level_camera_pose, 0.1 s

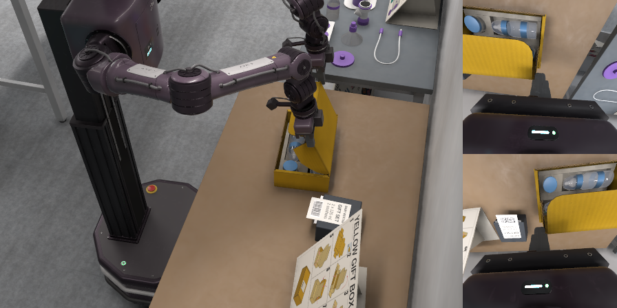R 152 1237 1143, 17 99 -2, 21 -2 98, 0. L 209 1238 1402, 16 99 -5, 21 2 98, 0. Base. Camera 1456, -4 74 67, 100 6 0
R538809536517599498521498598000 L552809601516599495521502598000 B500500500

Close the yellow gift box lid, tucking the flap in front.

R534810536518598498521498598000 L548810602517598494521503598000
